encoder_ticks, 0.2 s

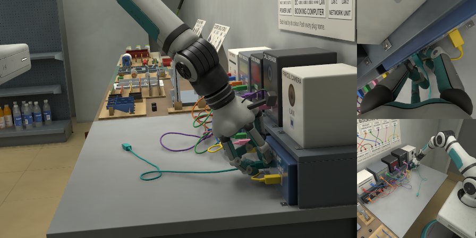R joints 29 63 73 38 24 117, 749 -304 46, 49 2 -87, -87 -2 -49, 43, tips 0 28 100, 21 -8 147, 20 23 148, -22 21 147, -21 -8 146. Torso joints 710. Base. Camera 556 -1286 379, 3 97 -23, 100 -4 -7
2374,2759,2875,2483,2319,3382,43,0,28,100,21,-8,147,20,23,148,-22,21,147,-21,-8,146,710,0,0,2048

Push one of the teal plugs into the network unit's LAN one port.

2373,2761,2871,2484,2318,3380,42,0,28,100,20,-14,149,16,24,150,-16,24,149,-20,-14,149,710,0,0,2048
